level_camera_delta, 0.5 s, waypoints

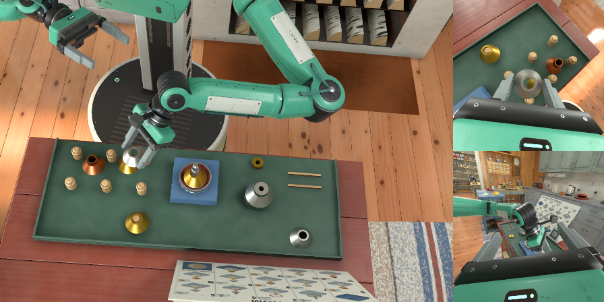R -203 916 750, 83 7 -55, -52 -25 -82, 110. L -146 1115 594, -46 81 -35, -61 -1 79, 57. Base. Camera 1233, 6 88 48, 100 -7 0

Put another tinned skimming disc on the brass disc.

R500500500500500500500 L653474475500433500490 B500500500
